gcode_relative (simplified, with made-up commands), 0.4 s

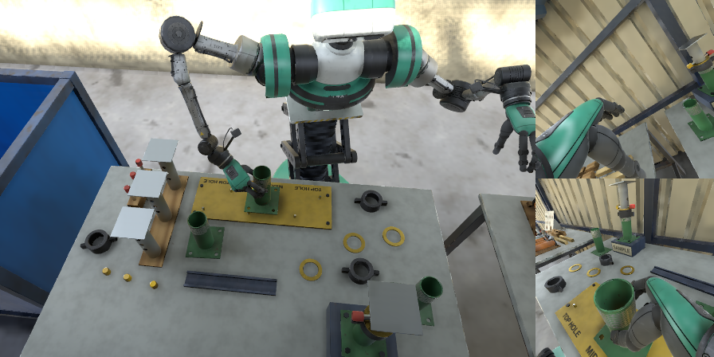R 316 -282 144, -12 66 -74, 99 17 -1, 52, tips 14 13 125, 23 80 125, 5 80 125, -10 43 56, -22 42 51. L 487 370 394, 48 -5 -88, -87 9 -48, 96, tips 15 12 123, 21 -106 124, 4 -106 125, -13 -107 122, -28 -104 102. Base. Camera 965 -317 1074, -58 5 -81, 11 99 -1

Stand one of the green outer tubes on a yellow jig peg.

T1 G91 G1 X2.3 Y-3.2 Z-14.2 A0.7 B0.4 C0.1 S37.4
